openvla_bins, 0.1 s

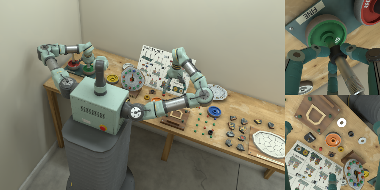R 185 -57 1650, -9 71 70, -98 -20 7, 142, tips 0 -82 147, 71 41 147, -71 41 147. L -419 -241 2045, -15 36 92, -90 -43 2, 25, tips 0 24 147, 11 -7 142, -22 -12 147. Base. Camera 1409, 10 -71 -70

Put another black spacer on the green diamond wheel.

128 128 128 128 128 128 255 128 128 128 128 128 128 128 128 128 127 133 133 128 128 128 18 128 128 128 128 128 128 128 128 128 128 128 128
